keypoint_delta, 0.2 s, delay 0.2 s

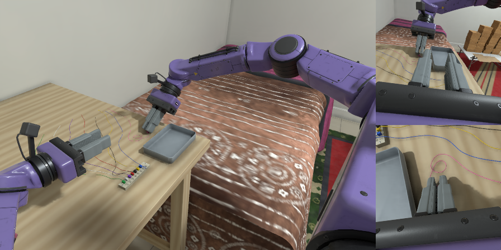R -103 467 695, -46 68 -58, -78 0 62, 7. L -187 372 495, 62 0 79, 79 0 -62, 26. Camera 486, 3 54 84, 100 -5 0

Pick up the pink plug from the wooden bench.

R500478499497499503504499497 L500500500
